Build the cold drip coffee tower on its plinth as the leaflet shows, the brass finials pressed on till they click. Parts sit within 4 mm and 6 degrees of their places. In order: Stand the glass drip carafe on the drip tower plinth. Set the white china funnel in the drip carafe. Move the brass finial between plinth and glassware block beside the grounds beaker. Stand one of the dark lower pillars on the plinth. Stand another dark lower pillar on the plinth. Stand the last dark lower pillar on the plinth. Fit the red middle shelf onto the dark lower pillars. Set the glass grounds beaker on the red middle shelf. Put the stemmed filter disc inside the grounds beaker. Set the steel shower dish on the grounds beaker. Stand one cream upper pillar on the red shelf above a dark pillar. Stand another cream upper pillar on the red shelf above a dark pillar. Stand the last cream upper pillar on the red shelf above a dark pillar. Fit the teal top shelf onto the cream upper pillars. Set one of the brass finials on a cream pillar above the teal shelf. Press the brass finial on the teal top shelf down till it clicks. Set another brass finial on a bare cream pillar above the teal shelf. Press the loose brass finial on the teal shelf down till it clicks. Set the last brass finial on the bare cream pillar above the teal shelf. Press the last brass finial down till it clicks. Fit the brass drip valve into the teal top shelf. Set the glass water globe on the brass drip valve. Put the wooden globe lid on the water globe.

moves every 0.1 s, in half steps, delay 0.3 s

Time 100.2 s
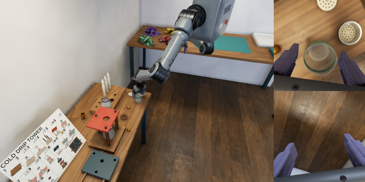C539 R611715675500600500404500471094e642662594 L499744539487597521585500553080e529636462

hold
hold
hold
hold
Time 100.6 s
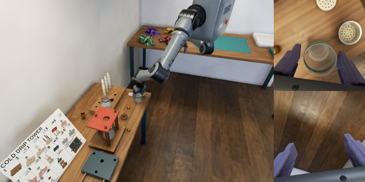C539 R611715675500600500404500471094e642662594 L499744539487597521585500552064e529636462

hold
L493482490
L483462478e495476476
L469444459
L463434442
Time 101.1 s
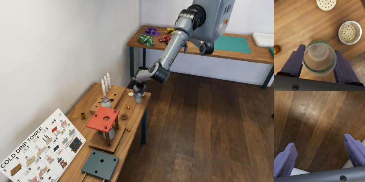C539 R611715675500600500404500471094e642662594 L499744539487597521585500552056e529636462

L455428432
L455428432
L458430433
L458432433
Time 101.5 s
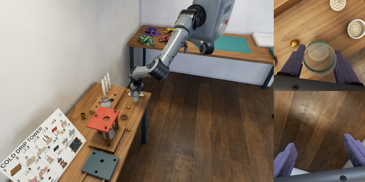C539 R611715675500600500404500471094e642662594 L492730528487597521585500552056e526626454

L455432432
L453432432
L452432433
L449436431
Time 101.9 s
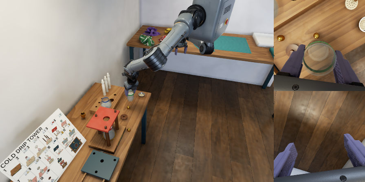C539 R611715675500600500404500471094e642662594 L482715513487597521585500552056e520605445

L445440431
L440444430
L438450428
L439458424
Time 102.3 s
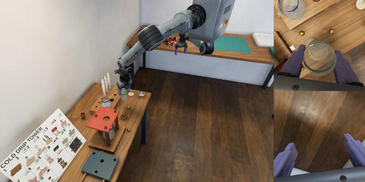C539 R611715675500600500404500471094e642662594 L471700498488597521585500552056e513578445

L445468416498498501500
L451476410
L459484401
L471492398
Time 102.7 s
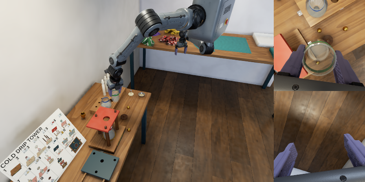C539 R611715675500600500404500471094e642662594 L459690483488597521585500552056e511563449

L481502397
L486510402
L493520425
L497526453
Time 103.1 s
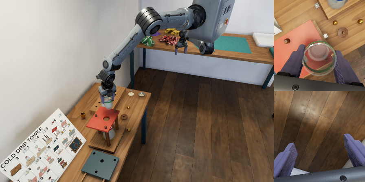C539 R611715675500600500404500471094e642662594 L450686459487597520585500553056e511561449

L500518479
L500506494
hold
hold
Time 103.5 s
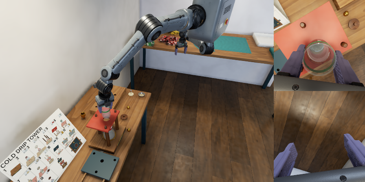C539 R611715675500600500404500471094e642662594 L448690445487597520585500553056e512568447

L501500502
L498504501
L496508501
L498510501
L498508501
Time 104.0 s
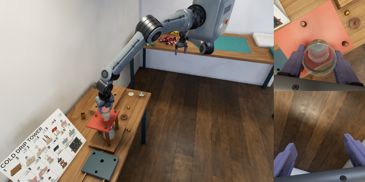C539 R611715675500600500404500471094e642662594 L448691444487597520585500553056e512569447

L498508499
L498510501
L500510500
L500510500
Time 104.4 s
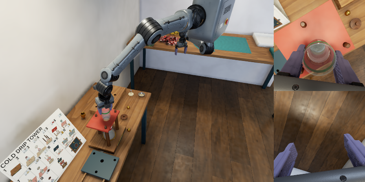C539 R611715675500600500404500471094e642662594 L448693444487597520585500553056e512571446

L500510500
L500510500
L500508500
L500510500
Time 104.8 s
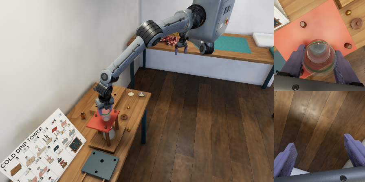C539 R611715675500600500404500471094e642662594 L447695444487597520585500553056e512574446

L500510500
L501510498
hold
hold
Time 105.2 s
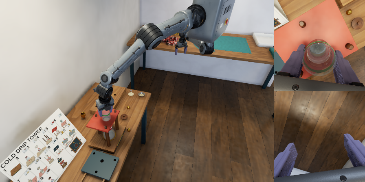C539 R611715675500600500404500471094e642662594 L448697444487597520585500553056e513577445

hold
L502504501500500500516
hold
hold
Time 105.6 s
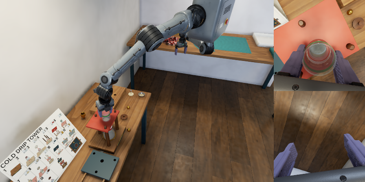C539 R611715675500600500404500471094e642662594 L447698444487597520585500553056e513579445

hold
hold
hold
L499490498
L503472495
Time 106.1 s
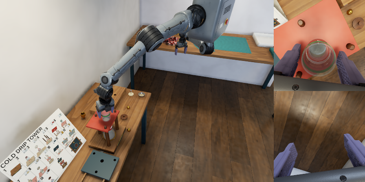C539 R611715675500600500404500471094e642662594 L448699444487597520585500553072e513579445

L504456493
L505452490
L506462492
L503482495
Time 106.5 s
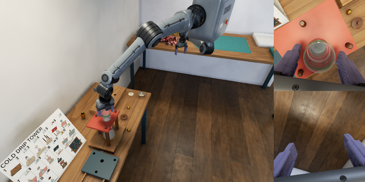C539 R611715675500600500404500471094e642662594 L448695444487597520585501553072e512575446

hold
hold
hold
hold
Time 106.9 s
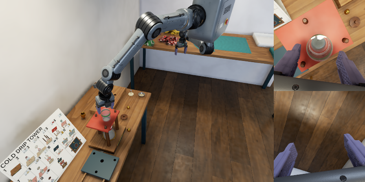C539 R611715675500600500404500471094e642662594 L449688442487597520585501553072e512566447

hold
hold
L507486519499500498464
L518474541
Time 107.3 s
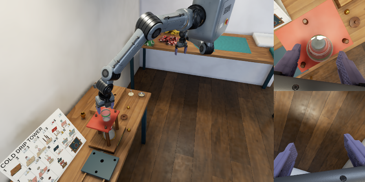C539 R611715675500600500404500471094e642662594 L449688442487597520585500553072e512566447

L531476564
L547488582498500499500
L553508589
L553526589497502497500
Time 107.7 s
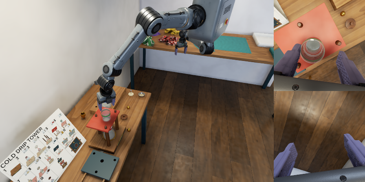C539 R610715675500600500404500471094e642662594 L451685448487597520585500553068e512561449

L550540586
L543550583498500499500
L536560581498500499500
L533568578497500497500
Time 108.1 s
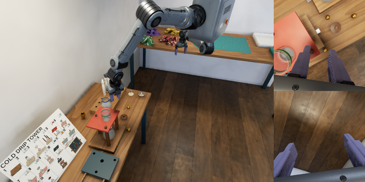C539 R611715675500600500404500471094e642662594 L461687466489598518585500552036e512555451

L532572574
L530574568498500499500
L529576565498500499500
L531578566498500499500
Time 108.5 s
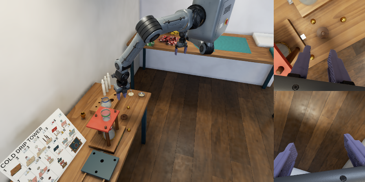C539 R611715675500600500404500471094e642662594 L470700484490598516585500552036e511569447

L534580567498500499500
L535580565498500499500
L535578565498500499500
L534574561498500499500
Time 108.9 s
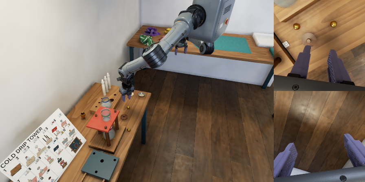C539 R611715675500600500404500471094e642662594 L477717498492599514585500552036e519601444

L527562551
L519544536
L509522516
L501506504500500500500
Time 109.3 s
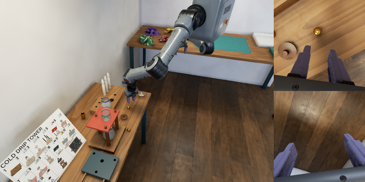C539 R611715675500600500404500471094e642662594 L485736514493599512585499552036e524623453

hold
hold
hold
hold
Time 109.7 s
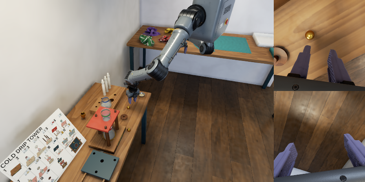C539 R611715675500600500404500471094e642662594 L487741518493599512585500552036e525629457

hold
L499498498
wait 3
B500500496
B500500483
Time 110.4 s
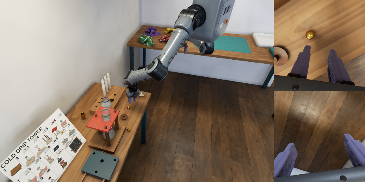C539 R611715675500600500404500471094e642662594 L487740518493599512585500552036e525628457

B500500466
B500500451
B500501441
B500501437
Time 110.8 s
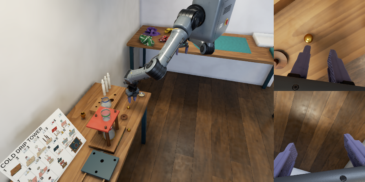C539 R615715675500600500403500475094e643662593 L486740522494599512587500549036e523628459

B500500438
B500500444
B500500455
B500500471
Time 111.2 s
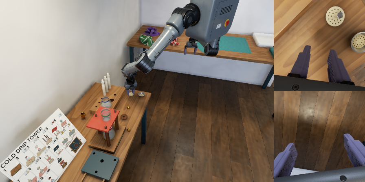C539 R635715674500600500400500490094e650662588 L483740543496599513594500535036e509628476

hold
hold
hold
L500500500
